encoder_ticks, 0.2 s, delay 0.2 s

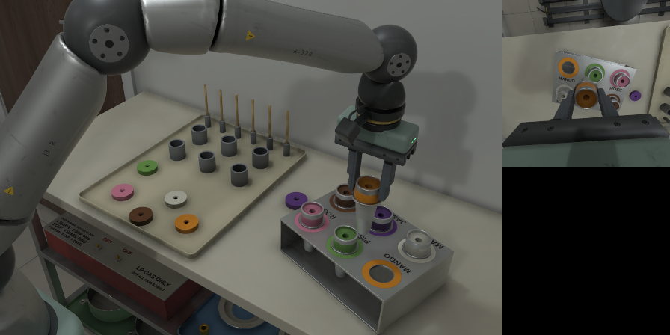R joints 36 33 -6 74 4 73 -42, 497 -379 223, 0 1 -100, 0 100 1, 41. Torso joints 507. Base. Camera -154 -628 735, 66 49 -57, 58 -81 -2
2458,2425,1981,2887,2089,2883,1569,41,507,0,0,2048

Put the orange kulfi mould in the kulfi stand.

2515,2464,1974,2876,2096,2856,1506,31,507,0,0,2048
